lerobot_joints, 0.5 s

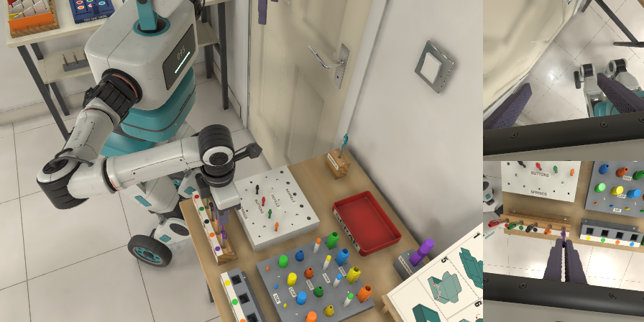R joints 132 68 -115 99 -73 103 -12, 417 -398 168, 0 0 -100, 66 -75 0, 6. L joints -8 125 43 110 -45 103 -139, 316 307 285, 0 0 -100, 0 -100 0, 128. Torso joints 271. Base. Camera 618 -839 988, -20 59 -78, 95 33 0
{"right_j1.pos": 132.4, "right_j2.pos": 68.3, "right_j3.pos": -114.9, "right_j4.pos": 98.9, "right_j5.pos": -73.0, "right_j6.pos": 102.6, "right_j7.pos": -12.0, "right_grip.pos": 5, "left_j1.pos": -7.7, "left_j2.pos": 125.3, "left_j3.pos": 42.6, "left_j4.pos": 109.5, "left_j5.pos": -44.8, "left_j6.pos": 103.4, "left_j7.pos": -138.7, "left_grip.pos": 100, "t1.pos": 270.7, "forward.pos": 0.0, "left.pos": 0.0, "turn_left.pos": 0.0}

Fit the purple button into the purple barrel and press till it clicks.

{"right_j1.pos": 133.0, "right_j2.pos": 68.5, "right_j3.pos": -117.5, "right_j4.pos": 99.9, "right_j5.pos": -73.3, "right_j6.pos": 100.3, "right_j7.pos": -11.8, "right_grip.pos": 0, "left_j1.pos": -7.7, "left_j2.pos": 125.2, "left_j3.pos": 42.6, "left_j4.pos": 109.7, "left_j5.pos": -44.9, "left_j6.pos": 103.3, "left_j7.pos": -138.7, "left_grip.pos": 100, "t1.pos": 271.6, "forward.pos": 0.0, "left.pos": 0.1, "turn_left.pos": 0.0}
